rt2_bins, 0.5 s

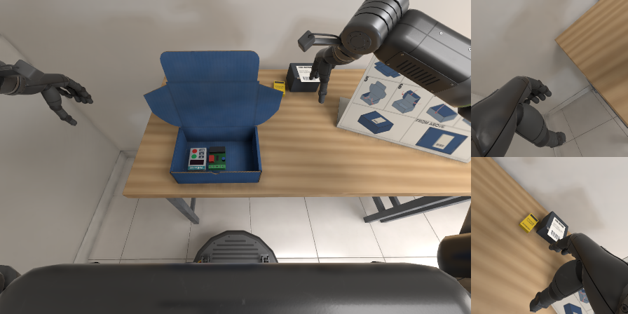R 544 -250 1033, -1 -12 -99, 100 -4 0, 96, tips 15 -12 123, 21 101 126, 4 106 125, -12 106 121, -28 104 102. L 466 450 1012, 0 0 -100, -100 1 0, 73, tips 15 -3 124, 21 -91 126, 4 -91 125, -12 -91 122, -27 -92 108. Base. Head 0 55. Camera 92 0 1354, 53 0 -85, 0 -100 0

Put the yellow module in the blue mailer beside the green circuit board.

0 128 127 128 128 128 128 0 128 128 128 128 128 128 128 128 128 128 128 128 128 128 128 128 128 128 128 128 128 61 128 128 128 128 128 128 128 128 128 128 128 128 128 128 128 189 115 129 128 128
